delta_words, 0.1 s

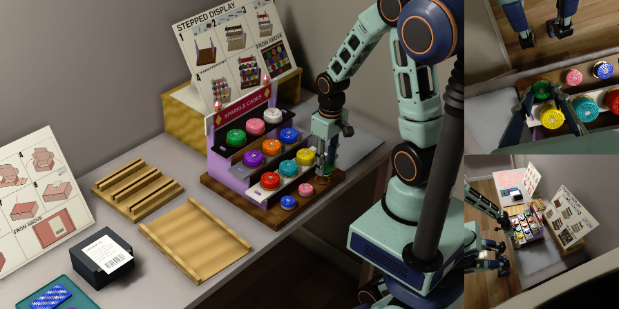R 262 1122 1417, 1 100 0, -70 1 -71, 39. Base. Camera 1206, -1 61 79, 100 1 0

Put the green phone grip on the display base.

R left 7 down 12 near 2 tipaway 0 close 3 B500500500
